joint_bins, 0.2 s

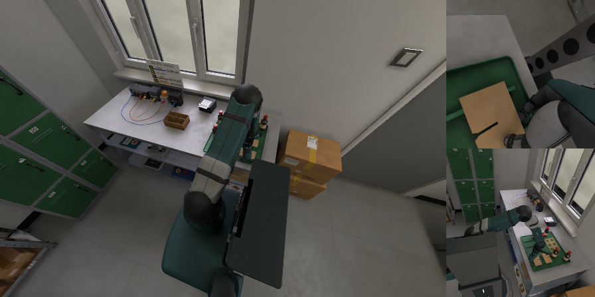R joints 98 55 102 36 148, 1 -459 766, 27 -37 -89, -31 84 -45, 11, tips 15 28 124, 15 65 125, 6 43 74. Torso joints 664. Base. Head -72 54. Camera -37 104 1606, 18 -55 -81, -95 -32 0

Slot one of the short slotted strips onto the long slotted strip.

128 128 128 128 128 0 128 133 128 128 128 128 128 128 128 128 128 128 128 128 128
